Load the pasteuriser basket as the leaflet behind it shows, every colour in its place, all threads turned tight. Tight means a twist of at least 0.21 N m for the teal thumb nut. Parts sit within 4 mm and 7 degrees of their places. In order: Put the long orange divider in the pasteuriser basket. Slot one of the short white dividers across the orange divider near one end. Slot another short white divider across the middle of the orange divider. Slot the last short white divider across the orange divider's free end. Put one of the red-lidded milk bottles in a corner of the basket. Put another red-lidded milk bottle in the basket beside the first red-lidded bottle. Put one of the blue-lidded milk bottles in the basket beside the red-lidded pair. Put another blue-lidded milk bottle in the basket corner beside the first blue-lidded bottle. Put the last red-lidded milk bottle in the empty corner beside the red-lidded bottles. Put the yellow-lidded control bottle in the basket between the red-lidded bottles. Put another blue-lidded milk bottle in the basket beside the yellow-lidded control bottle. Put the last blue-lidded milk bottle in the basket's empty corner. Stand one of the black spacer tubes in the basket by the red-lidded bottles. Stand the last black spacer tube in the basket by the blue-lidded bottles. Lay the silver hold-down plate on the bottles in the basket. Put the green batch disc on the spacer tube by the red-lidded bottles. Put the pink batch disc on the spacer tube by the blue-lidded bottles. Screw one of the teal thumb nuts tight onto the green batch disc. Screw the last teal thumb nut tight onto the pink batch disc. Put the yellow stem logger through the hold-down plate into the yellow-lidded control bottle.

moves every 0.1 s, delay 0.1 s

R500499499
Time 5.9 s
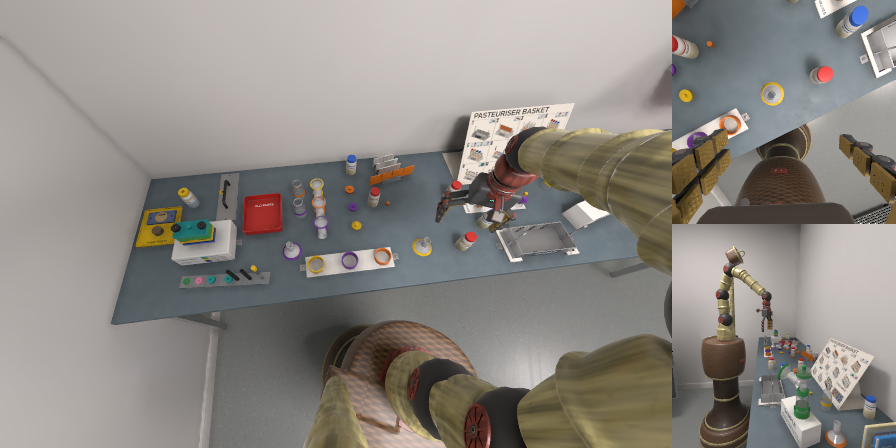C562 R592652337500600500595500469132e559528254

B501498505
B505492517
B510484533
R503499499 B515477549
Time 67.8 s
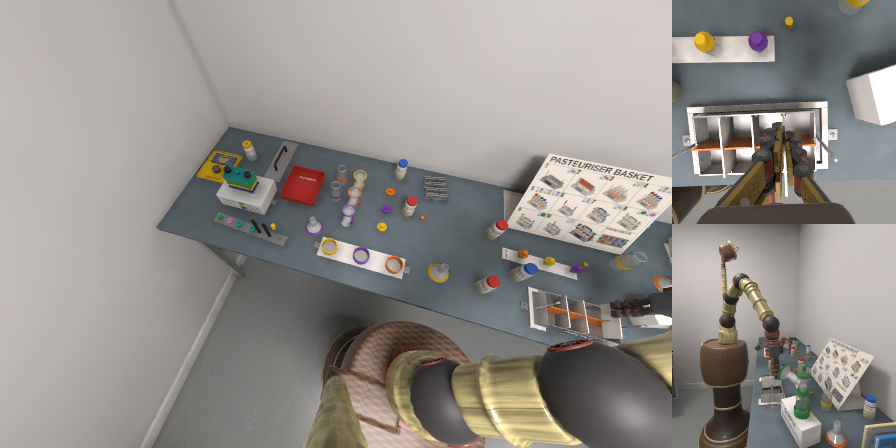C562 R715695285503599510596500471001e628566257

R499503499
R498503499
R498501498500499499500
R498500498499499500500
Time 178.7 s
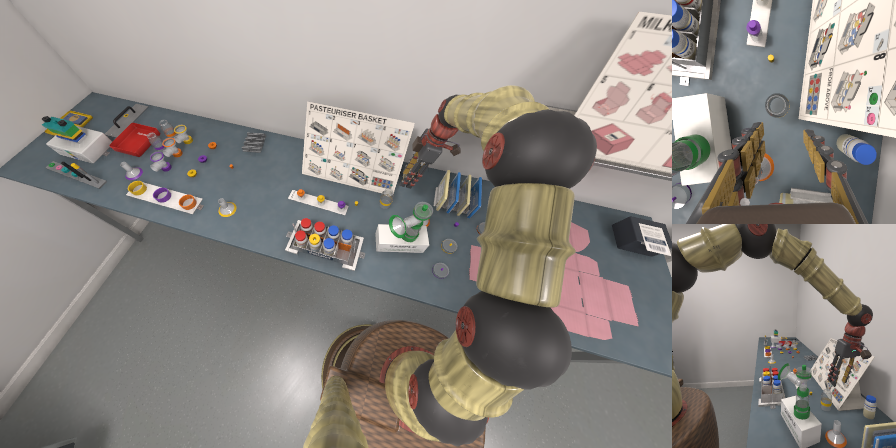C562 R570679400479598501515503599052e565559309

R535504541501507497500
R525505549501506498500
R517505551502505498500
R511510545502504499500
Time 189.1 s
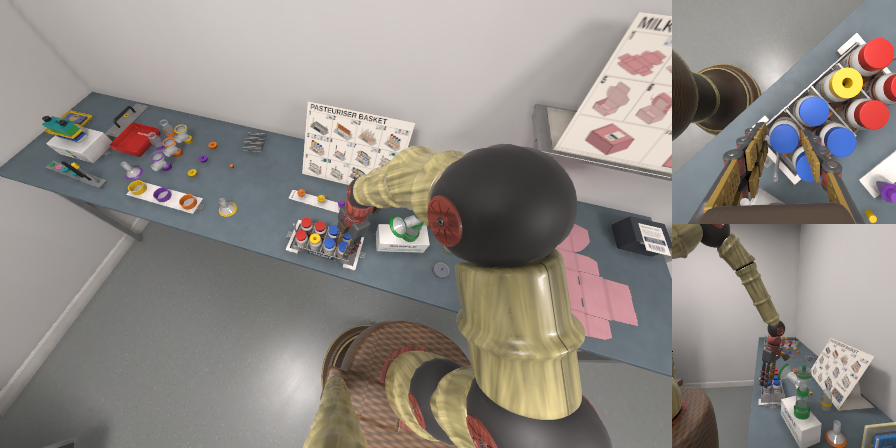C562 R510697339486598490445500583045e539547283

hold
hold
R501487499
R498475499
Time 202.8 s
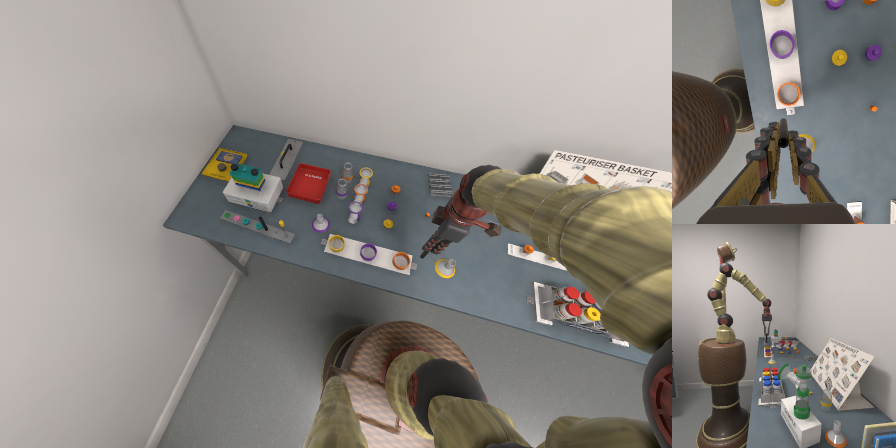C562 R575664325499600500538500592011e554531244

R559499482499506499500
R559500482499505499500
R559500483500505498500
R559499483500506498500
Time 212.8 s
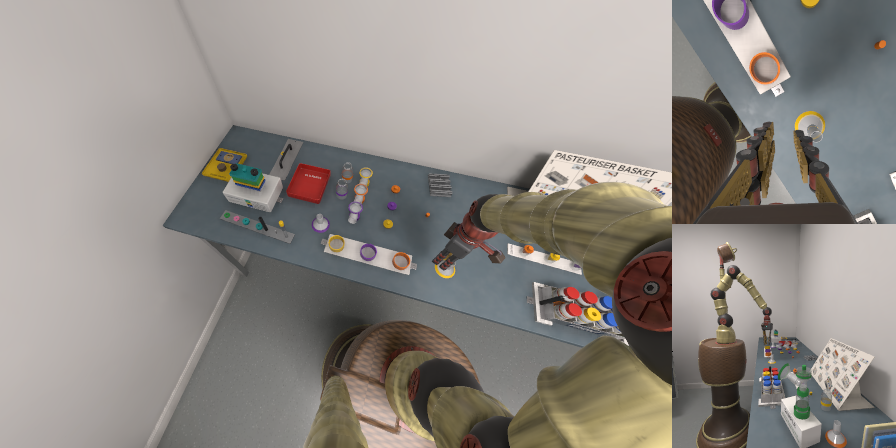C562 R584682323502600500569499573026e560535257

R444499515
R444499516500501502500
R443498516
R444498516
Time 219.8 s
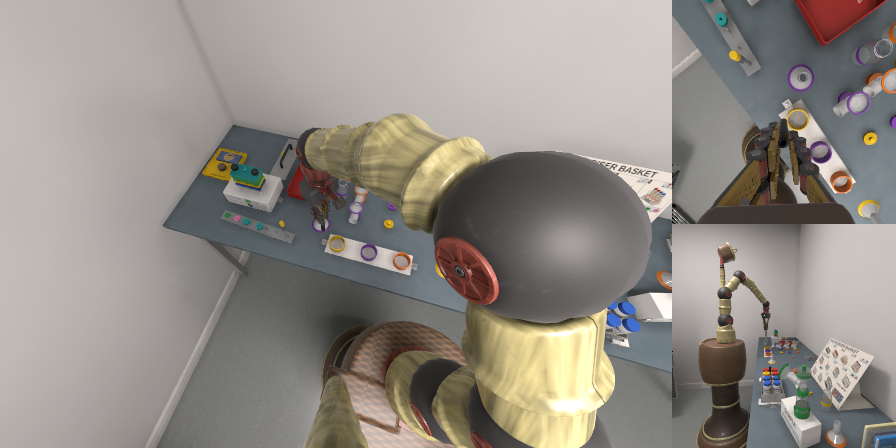C562 R494663348499600500575500566010e534537271

R557499483500502499500
R557499483500502499500
R558499482499502499500
R558499482499502499500
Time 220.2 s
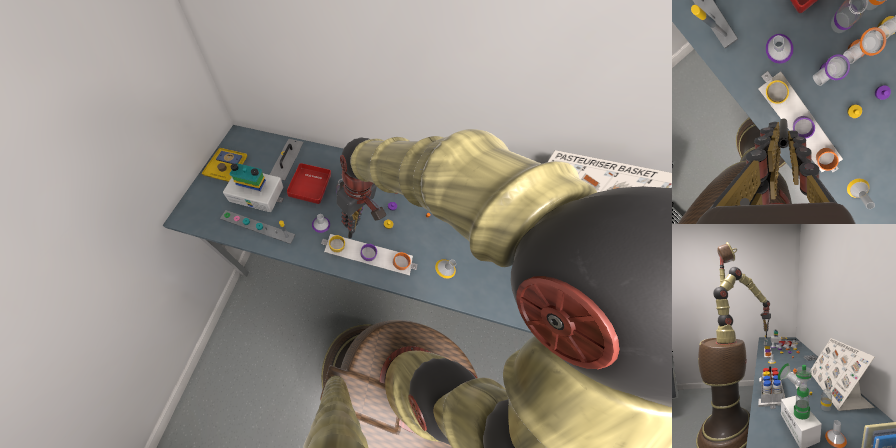C562 R517664342499600501577500564010e544533261

R558499483500502499500
R557499483
R557499483500502499500
R558499483
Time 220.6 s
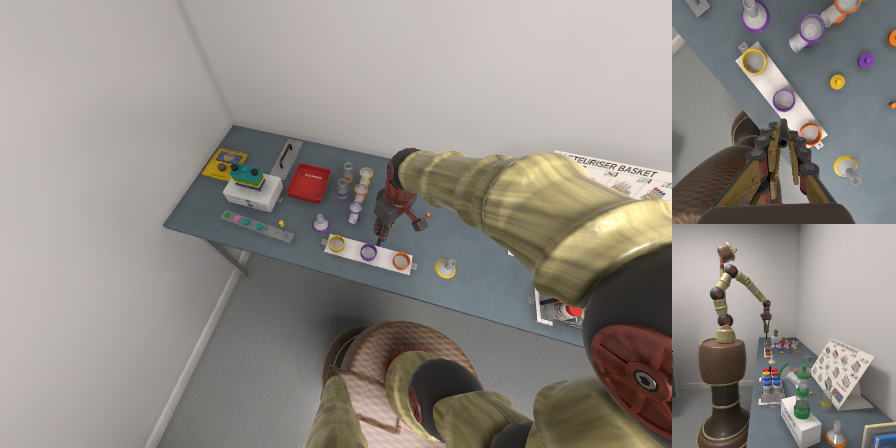C562 R540664335499600501578501562010e550532252

R558499483500502498500
R558499483500502498500
R558499483499502498500
R558499483499502499500e505502496
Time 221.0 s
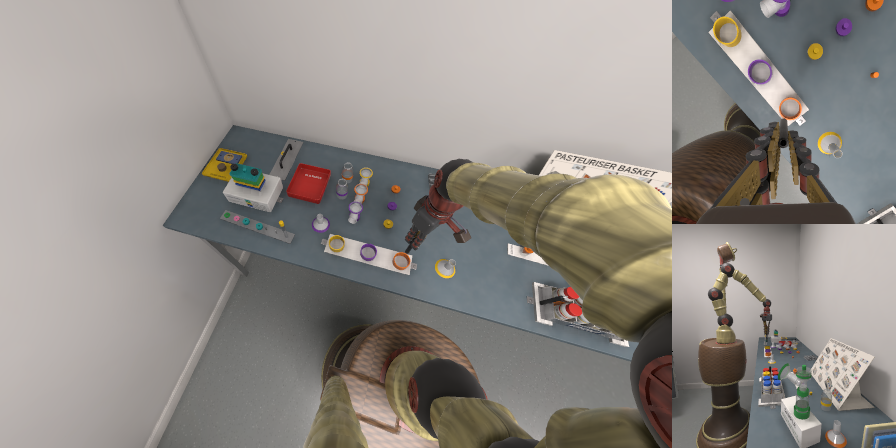C562 R563664329499600501580501560010e553531246

R558499483500502499500e505502498
R558499482500502498500e506502501
R558498483500502498500e507500505
R558499483e510501509
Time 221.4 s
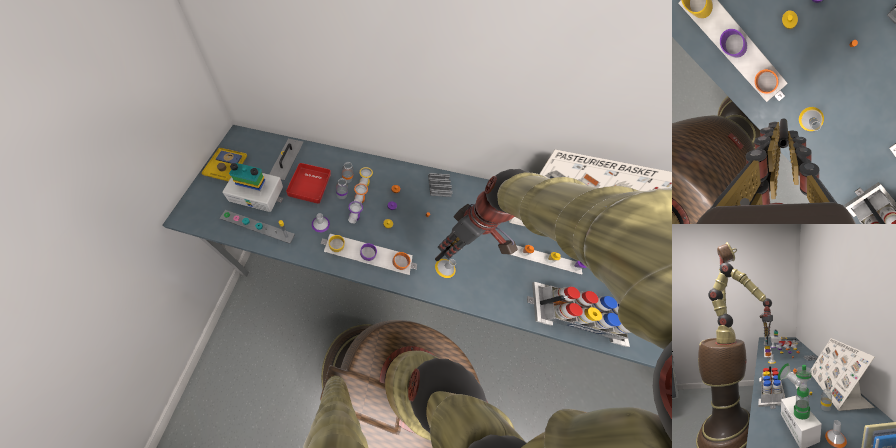C562 R586663322499600501582501557010e555531245

R559499483499502498500e512502511
R559499483499502498500e515502512
R558499483500502499500e517503512
R558499483500502499500e520503513
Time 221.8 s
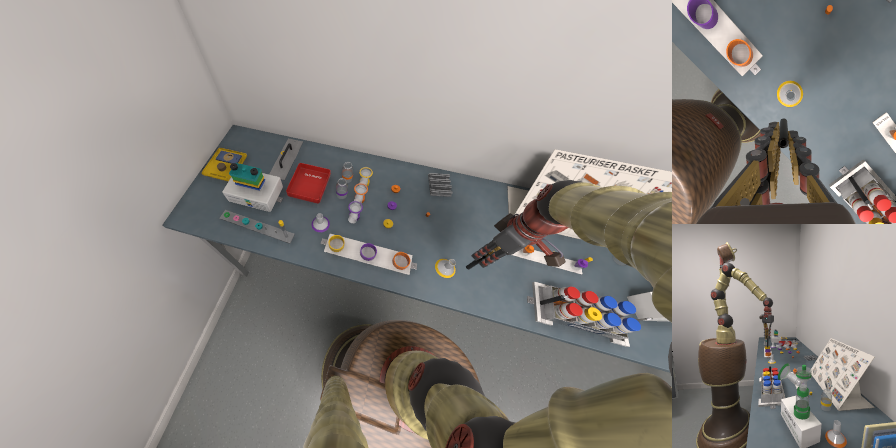C562 R609664316499600500583501555010e559531248

R558499483500502498500e524504512
R559499484499502498500e527505512
R558499483499502498500
R558500483499502499500
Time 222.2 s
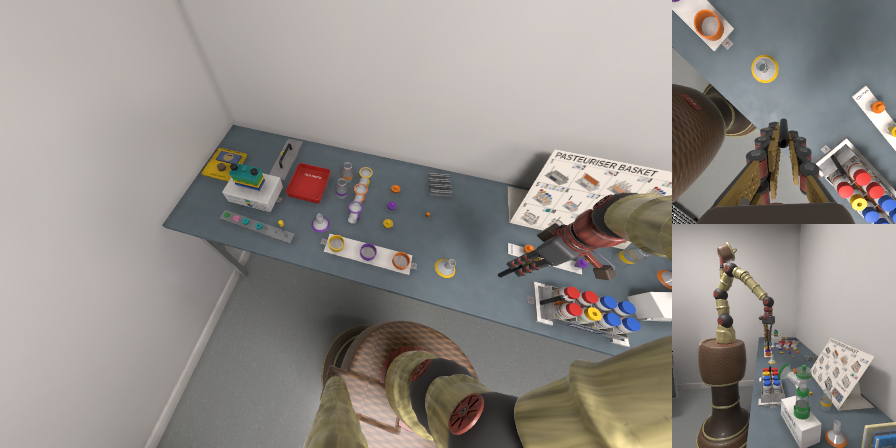C562 R633664309499600500585501553010e568532252

R558499483500502499500
R558499483
R558499483500502498500
R558499483
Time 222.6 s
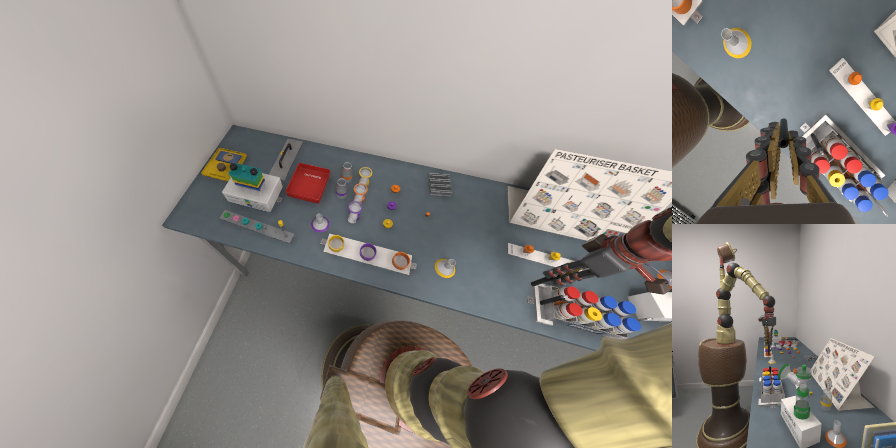C562 R655664302498600501586501551010e580536255

R557499484499502498500
R557499484499502499500
R557499484500502499500
R557499483500502499500
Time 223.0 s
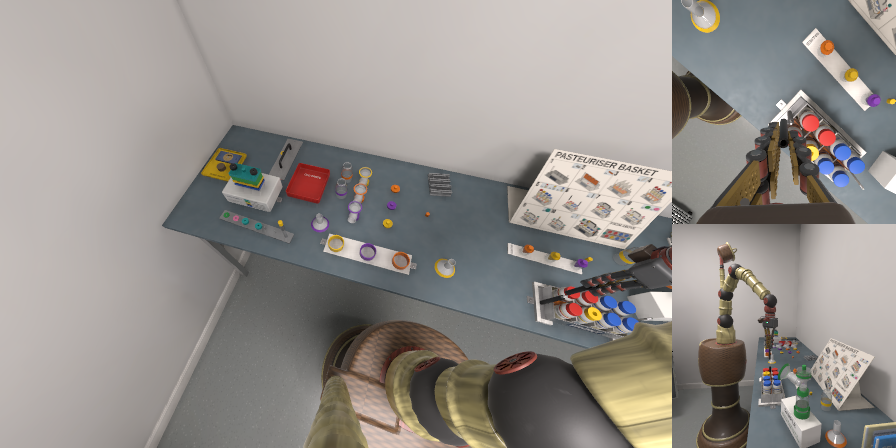C562 R679664296499600500588501548010e595541258

R557499483500502498500
R556499483
R556499483500502499500
R556498483500502499500
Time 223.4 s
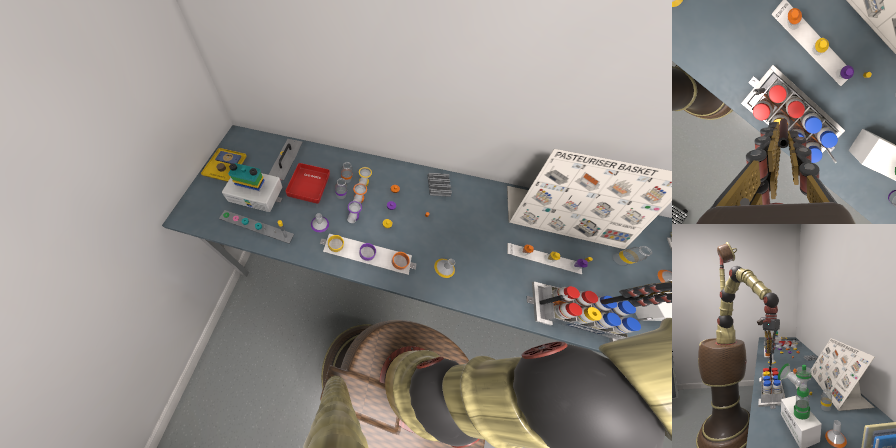C562 R701664289499600501589501546010e610548258

R557499483500502499500
R555499484500502499500
R550500485
R543502487499502498500
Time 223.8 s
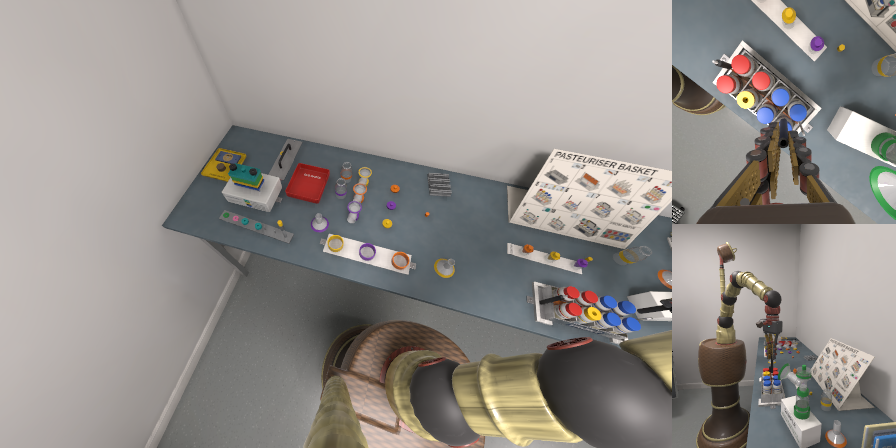C562 R724665283498600501590501543010e626560257

R528507491
R513511495
R503508498
R499502500
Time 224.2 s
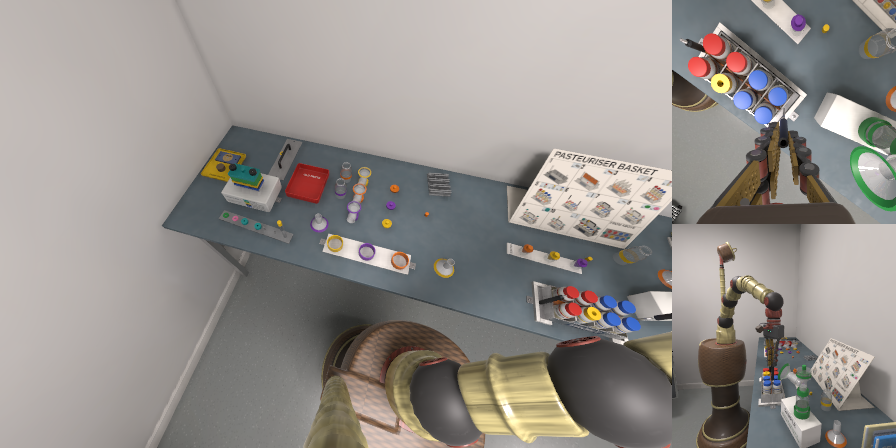C562 R734669279499600500591501542010e635570257

hold
hold
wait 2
R498498499
R497498499
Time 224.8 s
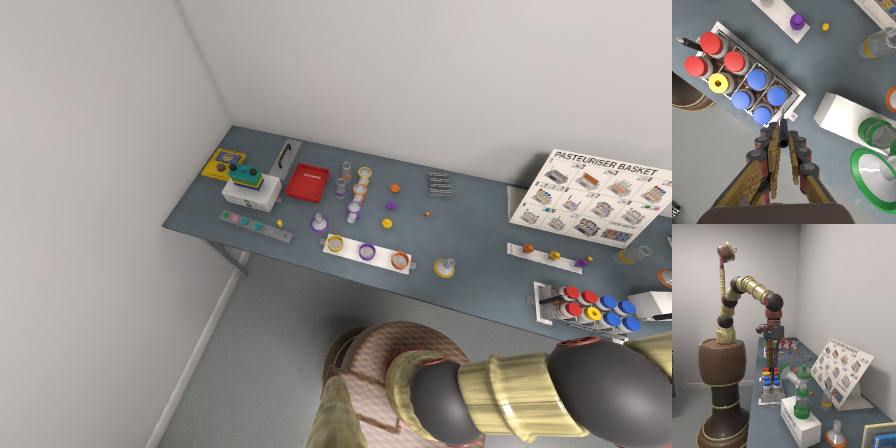C562 R735669280500600500591500542010e636570257

hold
hold
R498498500
hold
hold
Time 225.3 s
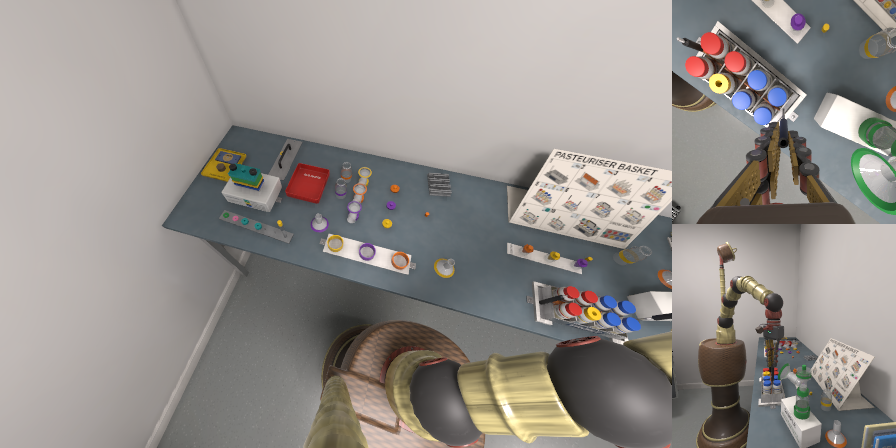C562 R734669280500600500591500542010e635570257

R498499499501500500500
R498501499
R498502499
R499503500
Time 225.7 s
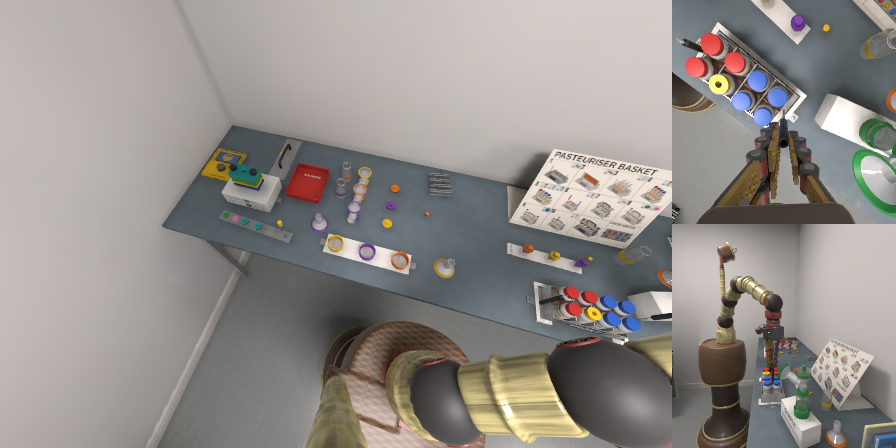C562 R734670280500600501591500542010e636570257

R499504500
R499504499
R498504499
R498503499
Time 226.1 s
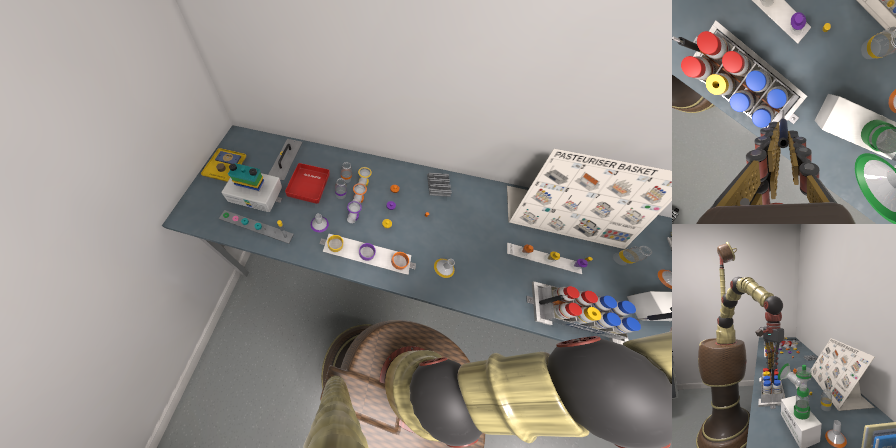C562 R734672280500600500591500542010e636571257

R498503499
R498502499
R498501499
hold
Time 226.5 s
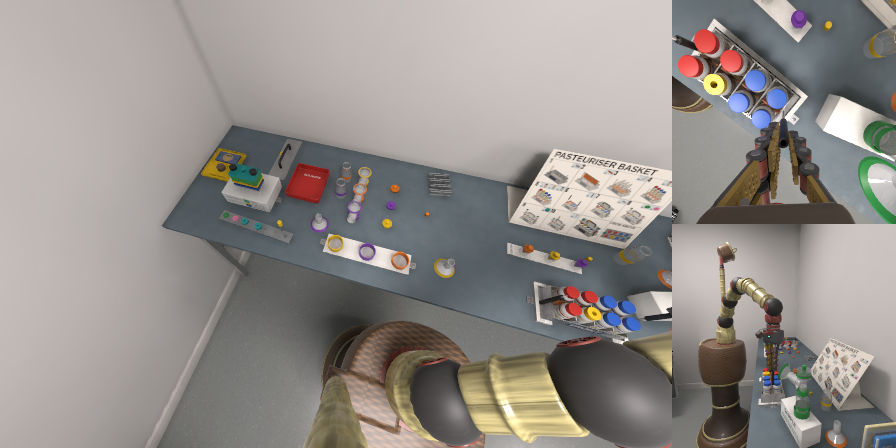C562 R734674280500600501591500542010e636571257

hold
R498507500
R499517500
R498526499
R499527499
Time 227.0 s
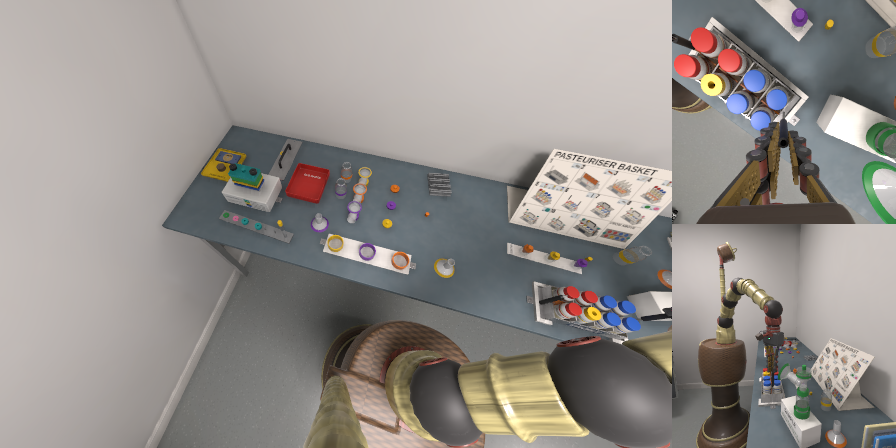C562 R735678280500600500591500542010e638573257

R498526499
R498524500
R498525500
R498525500
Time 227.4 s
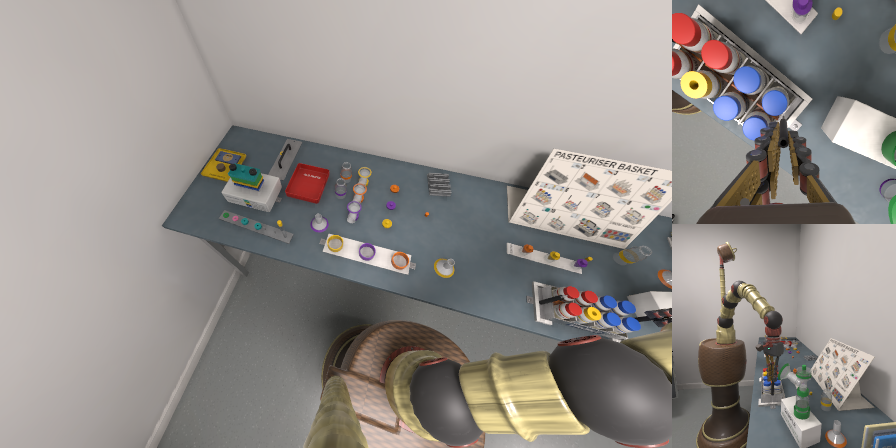C562 R734689280500600500591500542010e640578258

R499519500
R499512500
R498504499
R498500499
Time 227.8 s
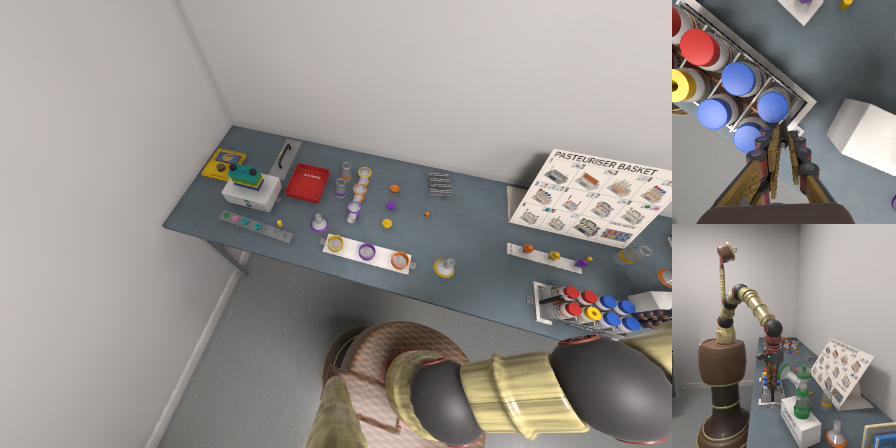C562 R734698280500600500591500542010e642582258

hold
hold
R499499499500500500508
hold
hold
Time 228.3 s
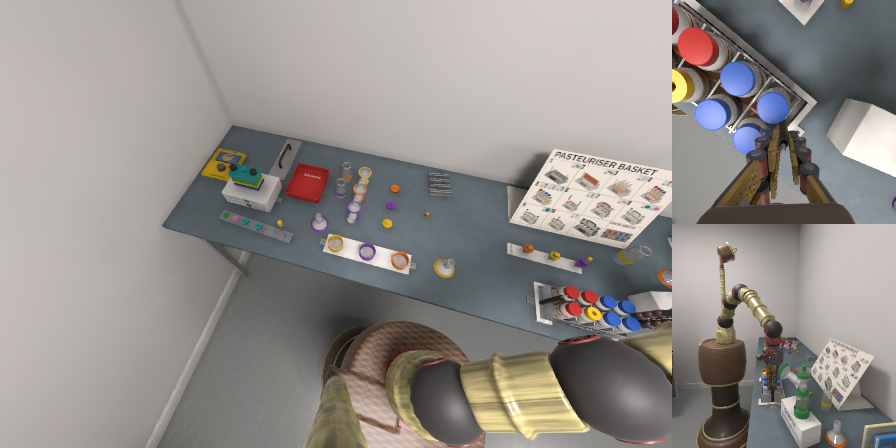C562 R735698280500600500591500542010e642582258

hold
hold
hold
hold
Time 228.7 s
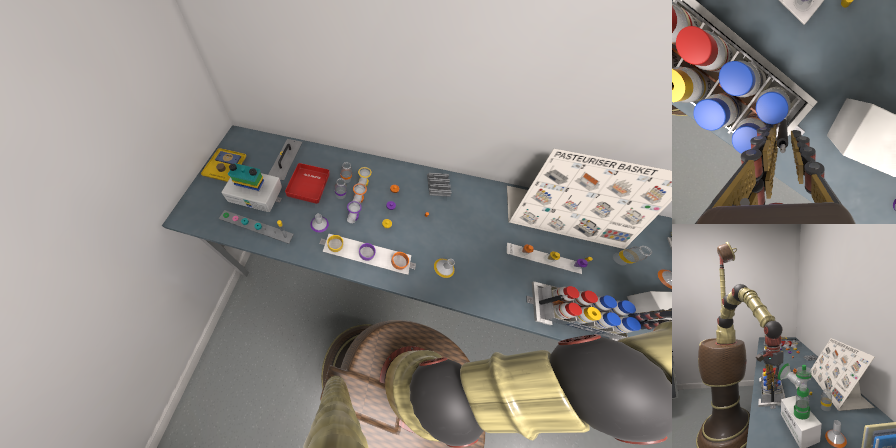C562 R734699280500600500591500542019e642582258

hold
hold
R498486500
R498473500
R494458504
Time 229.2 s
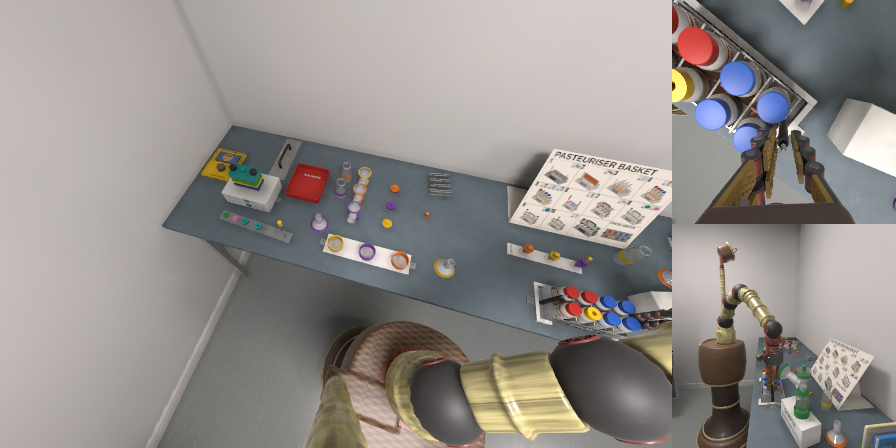C562 R734698280500600500591500542019e641582258

R486457510500502500509
R475468522500504500500
R463487532500505501500
R457499538500505501500
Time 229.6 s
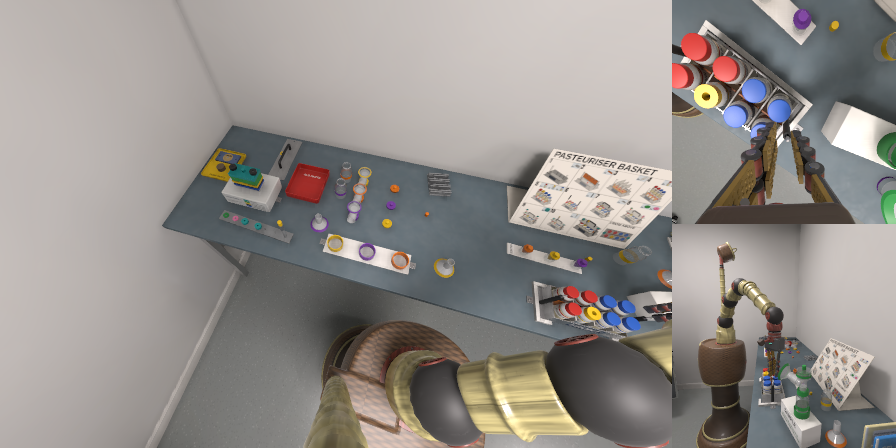C562 R730682285501600501592499540019e635571260

R457500539500505500500
R457500537500506500500
R456499537500506501500
R457499537500506501500
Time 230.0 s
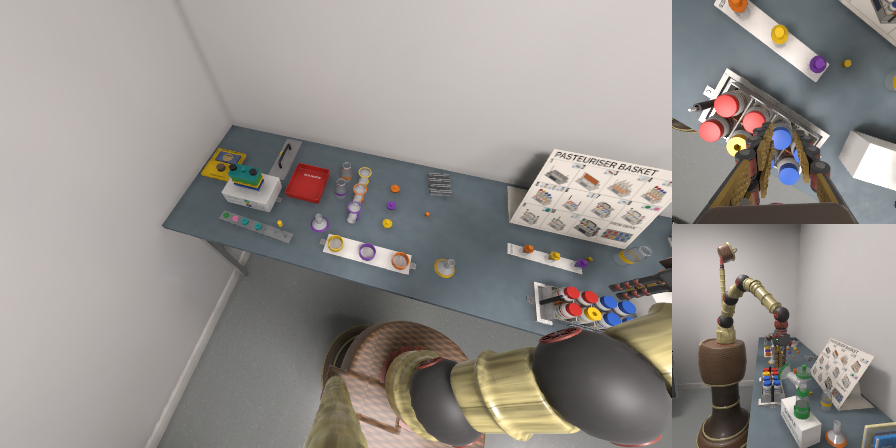C562 R713683300501600500595499533028e625564266

R457499538500506500500
R457500538501506500500
R456499538501505501500
R456500537500505501500
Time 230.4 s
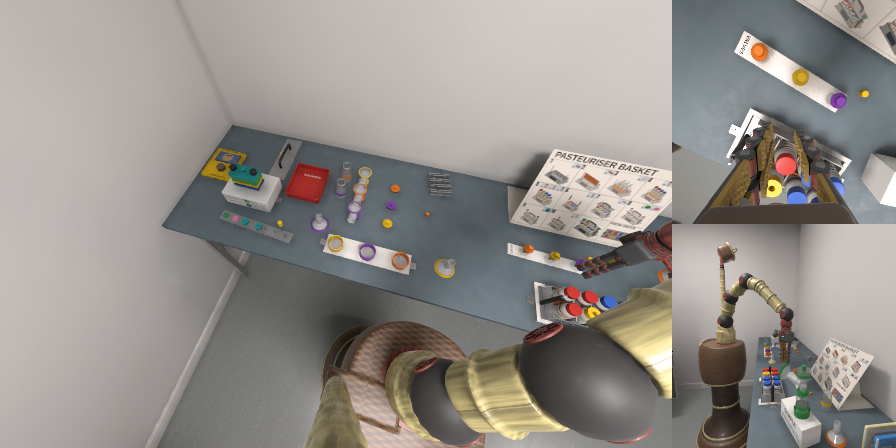C562 R696683316501600500597499524028e616559272

R457499538500506501500
R457499538501506500500
R458499538501505500500
R457500537500505501500
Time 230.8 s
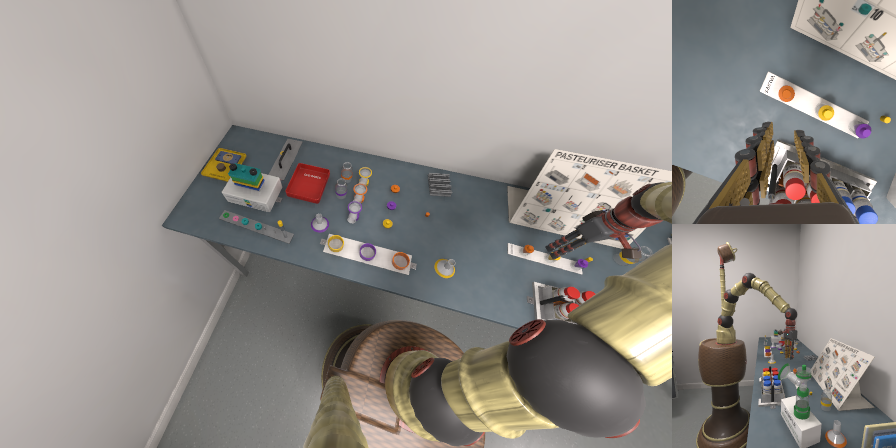C562 R679684332501600500599499516028e607556279

R457499538500506501500
R457500538501506501500
R457500538501506500500
R457500537501505500500
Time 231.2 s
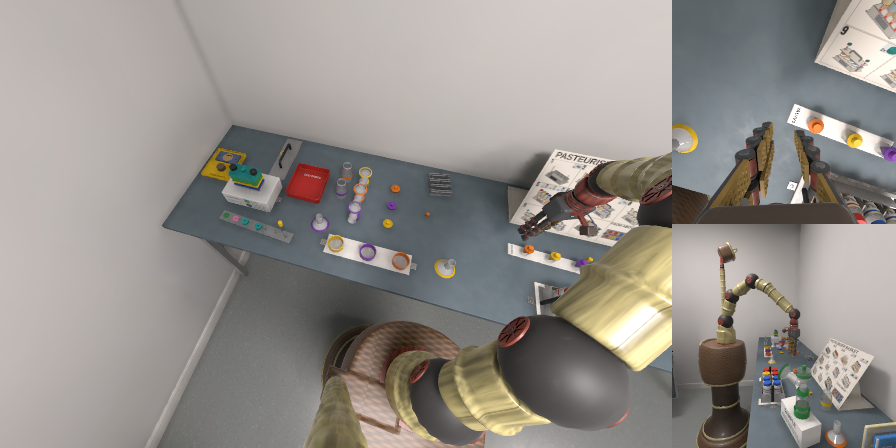C562 R661684347500600500600500508028e600555285

R457499538501505501500
R457499538501506501500
R458499538500506500500
R457500538500506500500
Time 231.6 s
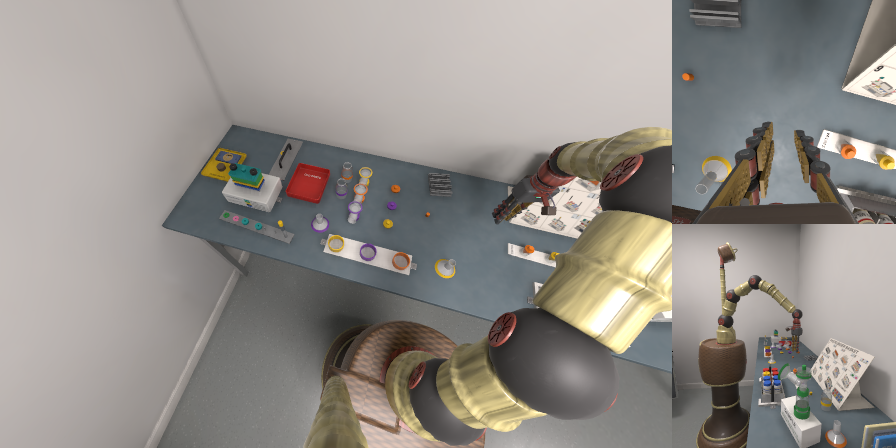C562 R644685363500600500600500500028e593556293

R457500538501505501500
R457500538501505501500
R458500537501506501500
R458499538501506500500
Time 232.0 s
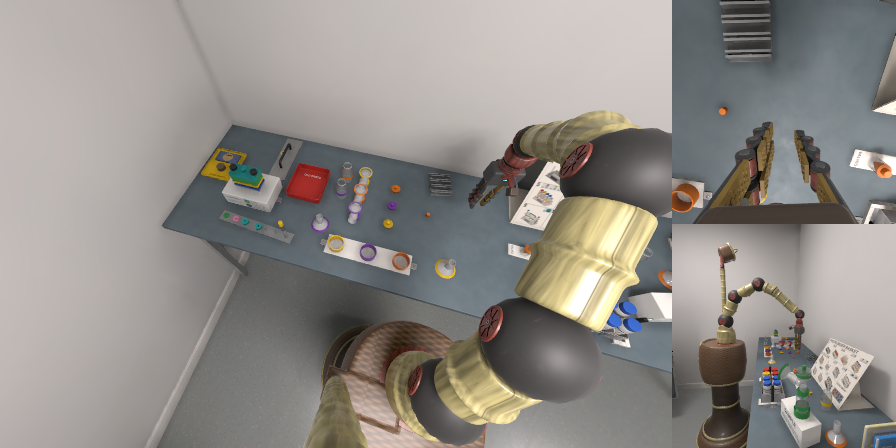C562 R627686379500600500600500492028e586558300

R458500537501506500500
R458499538501505500500
R458500537500505501500
R459499538500506501500
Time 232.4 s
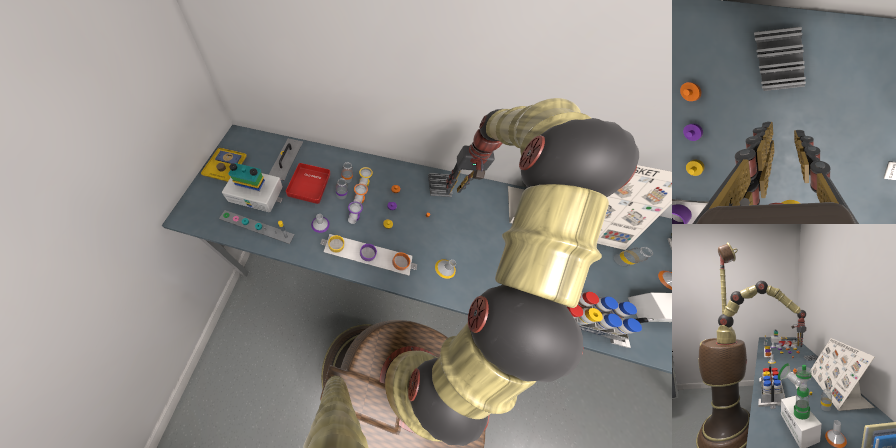C562 R610686394501600500599499484028e578562309

R459500536501506501500
R463500533501505500500
R467499529501504500500
R476499522501503501500
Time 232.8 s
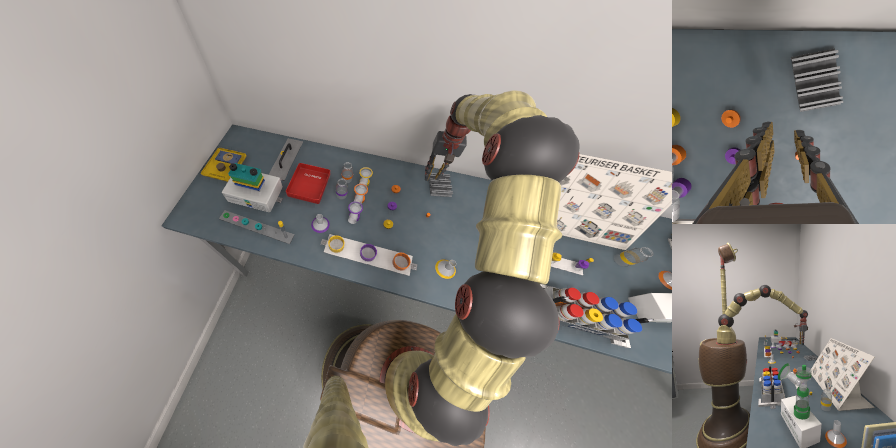C562 R593687410501600499597499476028e571568318

R484498514501502501500
R493498506
hold
hold
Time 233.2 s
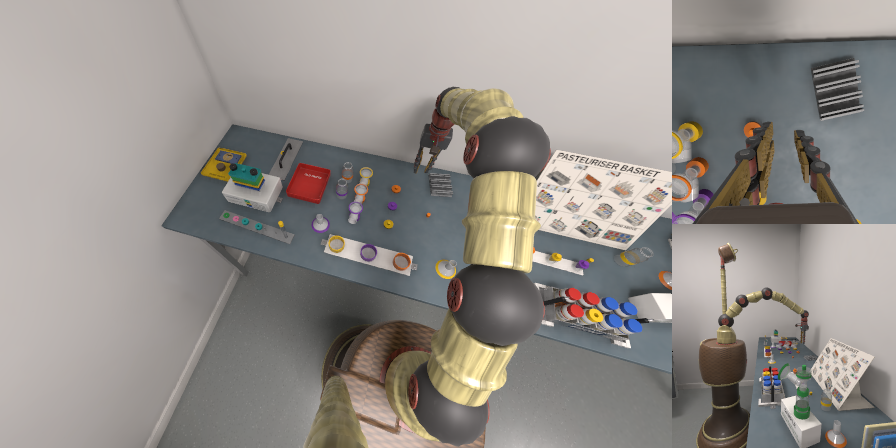C562 R586687417500600500596500473028e568572322

hold
hold
hold
R502499498
hold
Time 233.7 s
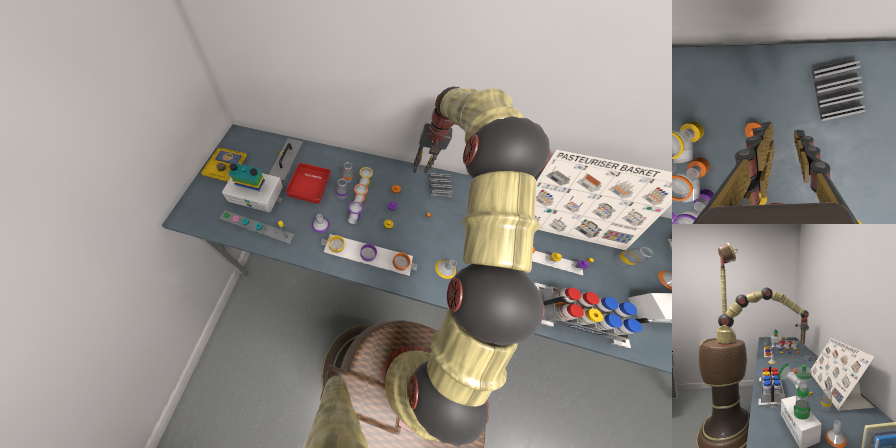C562 R586687417500600500596500473028e568572322

hold
R501498498
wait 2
B500503500
B500509500
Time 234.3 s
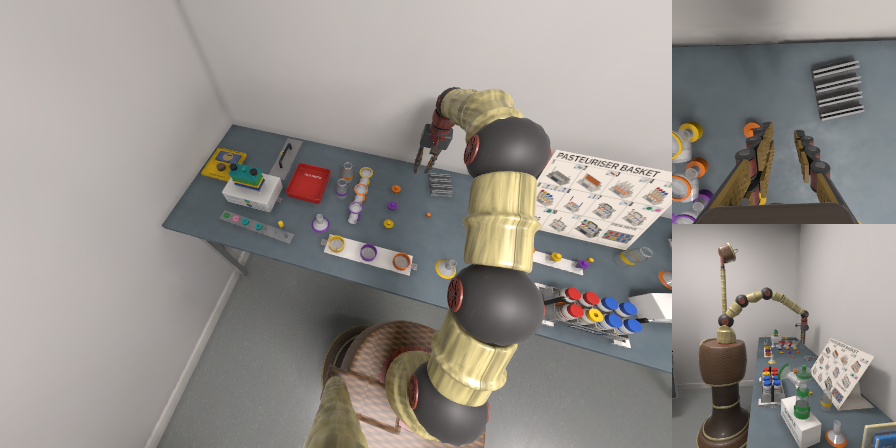C562 R586687417500600500596500473028e568572322

B499517500
B499524500
B499530500
B499536499
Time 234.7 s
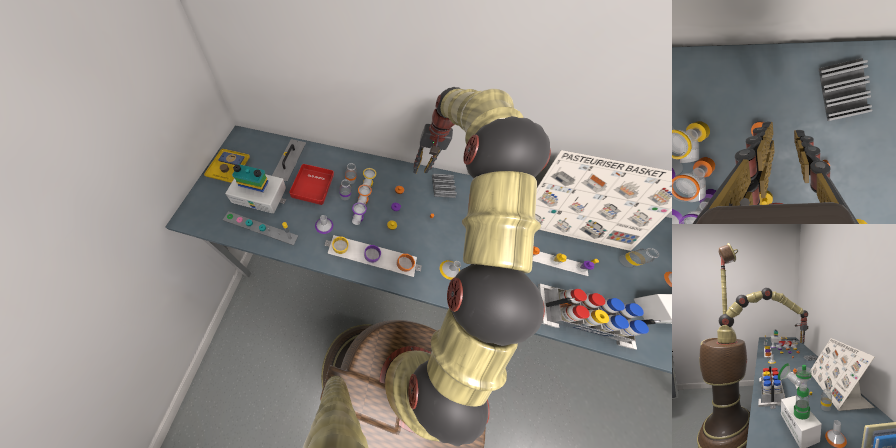C562 R585687417500600500596500473028e567572322

B498543499
B498548499
B498553500
B498558500
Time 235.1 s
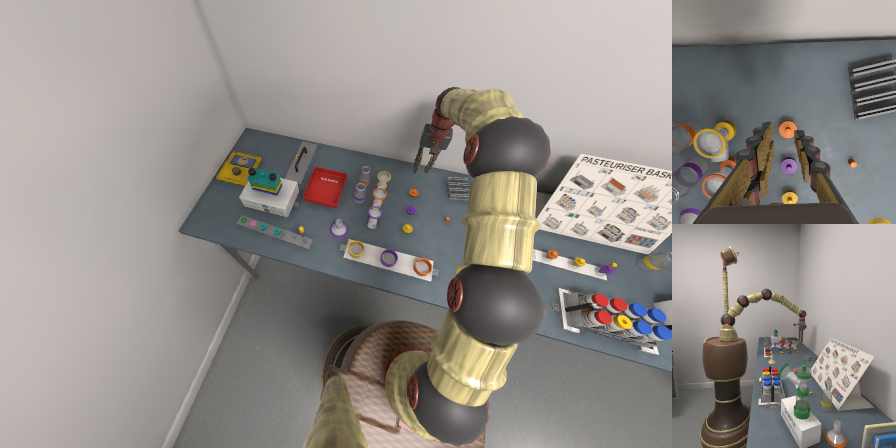C562 R586687417500600500596500473028e567572322

B498562500
B498565499
B497568499
B497570499
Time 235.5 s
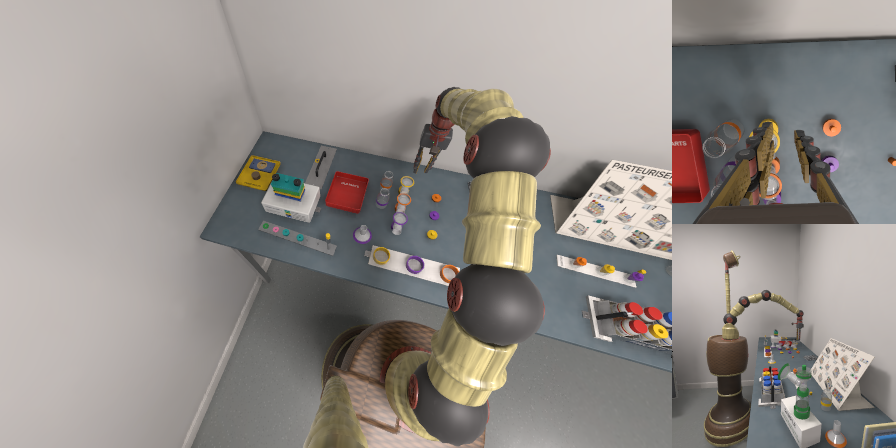C562 R586687417500600500596500473028e568572322

B497571500
B498571500
B498572499
B498571499
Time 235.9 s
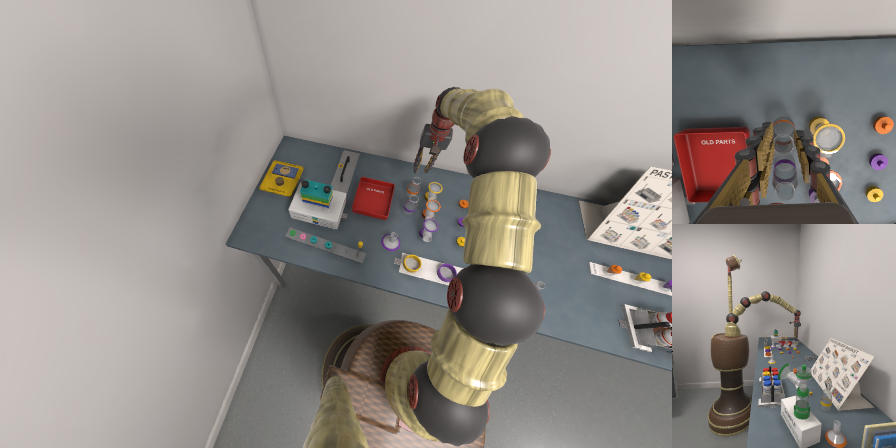C562 R586687417500600500596500473028e568572322

B497569499
B497567500
B497564499
B498560499
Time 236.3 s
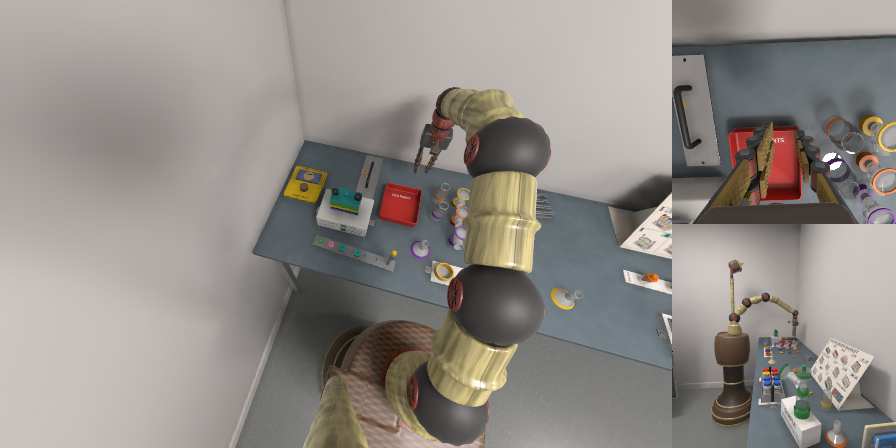C562 R586687416500600500596500473028e569572322

B498556499
B498552500
B498547500
B499540500
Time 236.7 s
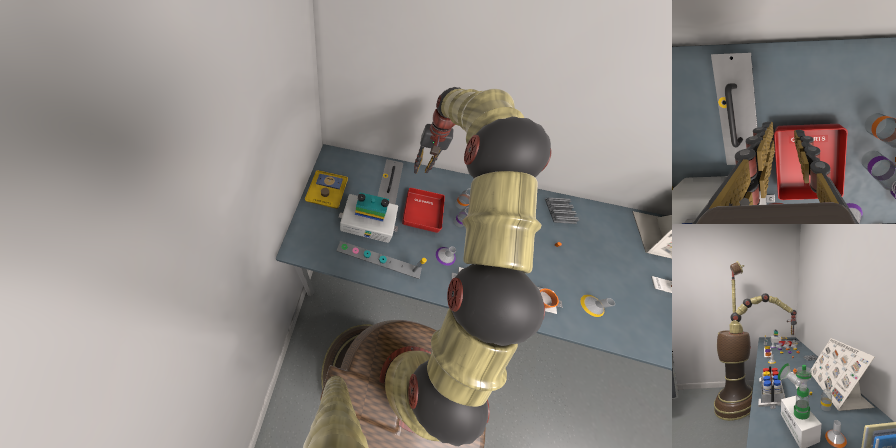C562 R587687416500600500596500473028e569572322

B499534499
B499528499
B499521500
B500514500
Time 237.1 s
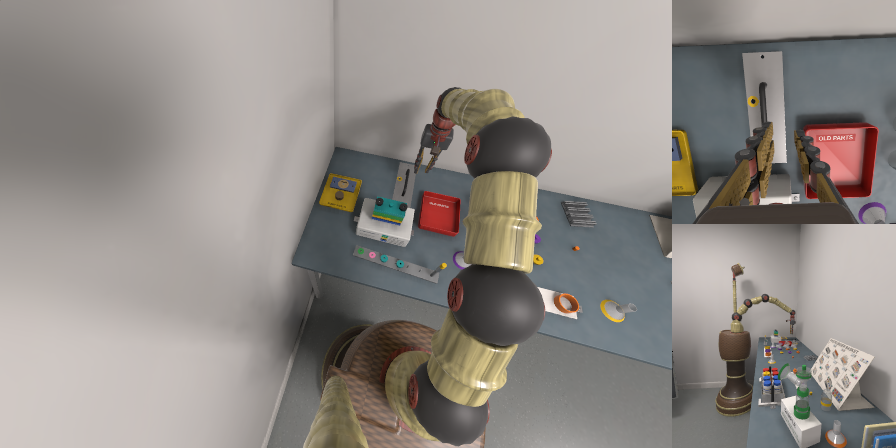C562 R587687416500600500596500473028e569572322

B500507500
hold
hold
hold
